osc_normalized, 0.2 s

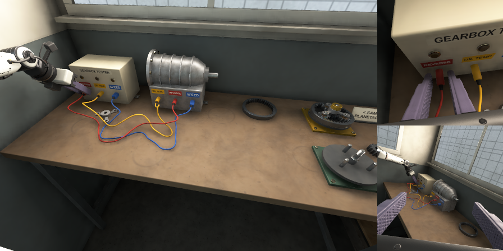R 316 -335 1205, 50 86 -7, 86 -49 14, 128. L 628 651 913, 63 8 -78, 13 -99 0, 30. Base. Head 18 42. Camera 150 25 1297, 71 22 -67, 30 -95 0

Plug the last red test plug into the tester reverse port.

[0.000, 0.000, 0.000, 0.000, 0.000, 0.000, -1.00, -0.027, -0.011, 0.043, 0.000, 0.000, 0.000, 0.53, 0.000, 0.000, 0.000, 0.000, 0.000]
